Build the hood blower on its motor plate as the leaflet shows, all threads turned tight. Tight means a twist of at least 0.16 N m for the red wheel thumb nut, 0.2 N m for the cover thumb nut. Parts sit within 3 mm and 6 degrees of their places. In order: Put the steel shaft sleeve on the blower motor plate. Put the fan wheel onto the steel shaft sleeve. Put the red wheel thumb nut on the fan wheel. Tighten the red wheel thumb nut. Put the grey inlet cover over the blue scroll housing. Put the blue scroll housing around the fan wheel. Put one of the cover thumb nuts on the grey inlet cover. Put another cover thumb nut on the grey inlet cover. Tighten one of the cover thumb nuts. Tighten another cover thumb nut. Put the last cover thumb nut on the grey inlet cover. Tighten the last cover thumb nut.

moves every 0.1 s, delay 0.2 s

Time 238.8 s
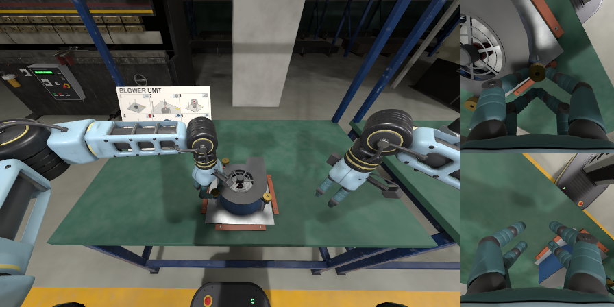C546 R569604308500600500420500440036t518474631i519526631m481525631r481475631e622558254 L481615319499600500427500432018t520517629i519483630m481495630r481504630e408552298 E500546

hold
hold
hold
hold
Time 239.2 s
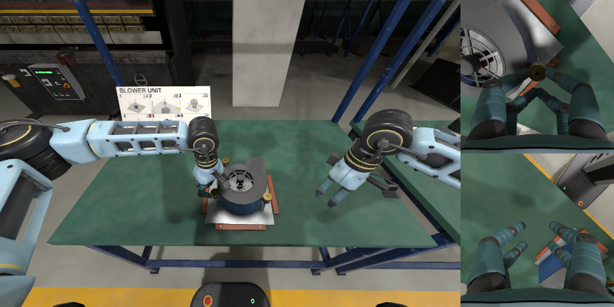C546 R569604308500600500420500440036t518474631i519526631m481525631r481475631e622558254 L482615320499600500422500438019t521518629i519483630m481495630r481505630e409552298 E500546

Lt499485494i501525488m500524485r500476484
Lt500499500i500499500m500499500r500499500
Lt500502500i500498500m500498500r500502500
Lt500504500i500496500m500496500r500504500
Lt499509501i500492500m500487500r500514500
Lt499512501i500491500m500483500r500518500
Lt498507501i500494500
Lt498500501i500500501r500510500
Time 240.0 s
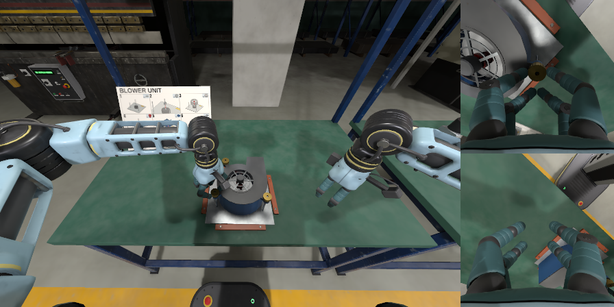C546 R569604308500600500420500440036t518474631i519526631m481525631r481475631e622558254 L482615320499600500421500439032t521524630i519477630m481487631r481512631e409552299 E500546

Lt499496501
Lm500498500
Li500501500r500501500
hold
